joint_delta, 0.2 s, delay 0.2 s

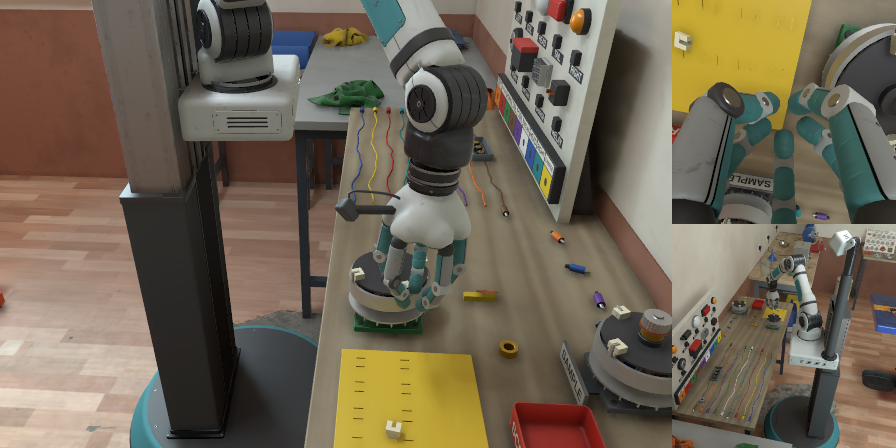R joints 58 37 95 -7 48 -96, 341 -501 114, -7 -6 -100, 74 67 -9, 22, tips 0 -19 147, 18 -6 147, 11 16 146, -11 15 147, -18 -6 147. Torso joints 729. Base. Camera 234 -1089 565, 1 86 -51, 100 -1 0

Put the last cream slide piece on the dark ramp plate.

R567594358512507157499t500500500i500500500m500500500r500500499l500500500 B500500500
